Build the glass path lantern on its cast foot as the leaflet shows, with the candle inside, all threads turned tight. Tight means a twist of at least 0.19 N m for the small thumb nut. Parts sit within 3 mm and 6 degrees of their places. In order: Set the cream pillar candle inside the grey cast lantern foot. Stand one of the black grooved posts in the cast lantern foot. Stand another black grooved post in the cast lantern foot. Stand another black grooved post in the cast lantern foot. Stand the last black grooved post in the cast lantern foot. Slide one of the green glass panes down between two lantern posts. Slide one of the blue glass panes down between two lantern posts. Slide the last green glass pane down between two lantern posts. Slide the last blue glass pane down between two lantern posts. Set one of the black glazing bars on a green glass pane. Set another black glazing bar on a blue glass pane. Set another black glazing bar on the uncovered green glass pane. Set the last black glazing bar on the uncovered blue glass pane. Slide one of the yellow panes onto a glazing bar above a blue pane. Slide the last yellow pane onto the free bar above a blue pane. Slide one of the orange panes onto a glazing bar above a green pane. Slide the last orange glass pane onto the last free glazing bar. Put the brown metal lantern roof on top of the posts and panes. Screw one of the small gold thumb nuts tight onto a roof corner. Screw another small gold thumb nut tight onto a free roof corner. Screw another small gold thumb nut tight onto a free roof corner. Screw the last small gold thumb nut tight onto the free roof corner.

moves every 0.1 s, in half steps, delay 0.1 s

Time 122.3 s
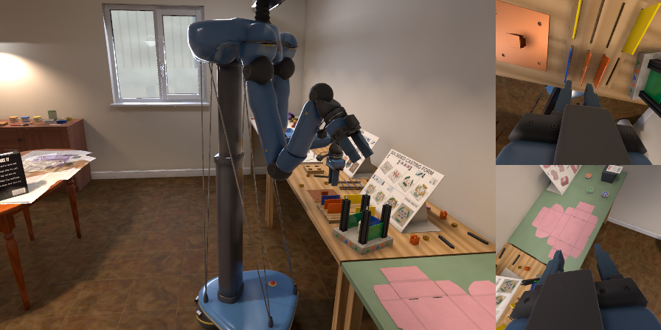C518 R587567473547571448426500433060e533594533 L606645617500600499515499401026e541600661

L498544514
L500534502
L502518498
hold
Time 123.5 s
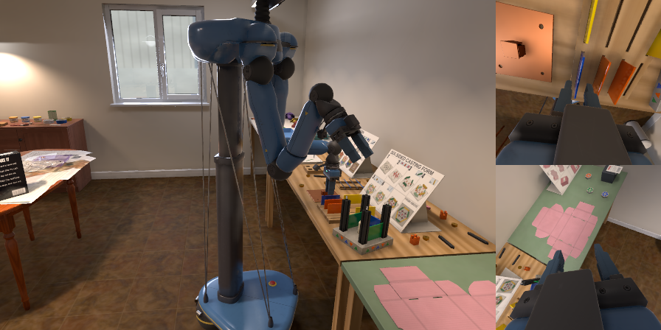C518 R587567472547571448426500433060e533594533 L606659622500600500511500401026e537600663

L500532500
L500520500500500500474
L500510500
L500504500
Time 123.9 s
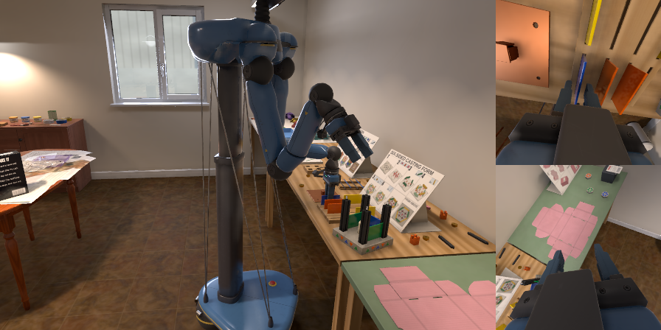C518 R587567473547571448426500433060e533594533 L606665622500600500511500401025e538600663

hold
hold
hold
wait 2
L500484500
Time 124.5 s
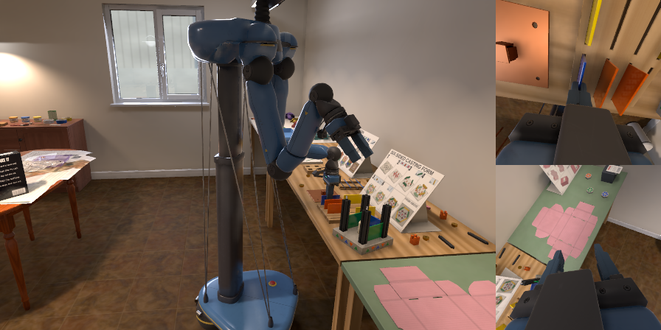C518 R587567473547571448426500433060e533594533 L606666622500600500511500401003e538600663

L500462500500502500500
L501436494500512498500
L501414484500522498500
L502404464500532498500
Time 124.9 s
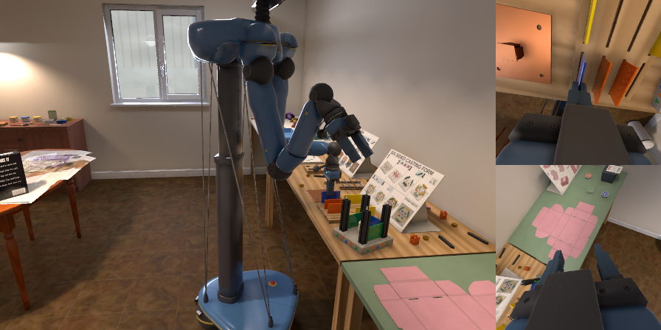C518 R587567473547571448426500433060e533594533 L606658621501600500507500400003e537600663

L504404442498540498500
L505414422499544496500
L507426410497542493500
L507434400491540490500
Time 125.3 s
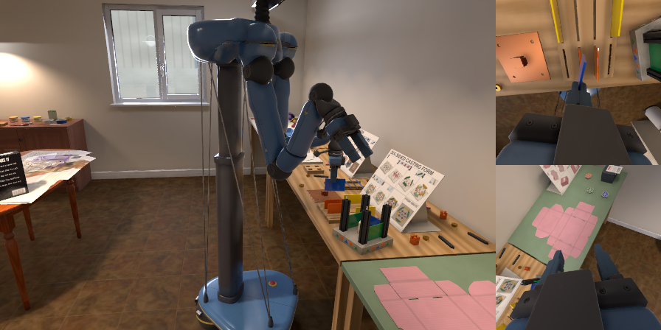C518 R587567473547571448426500433060e533594533 L606637609503600499478500402003e545600659

L508440394490538488500
L506448392490538488500
L506452390491538490500
L506454390493536493500
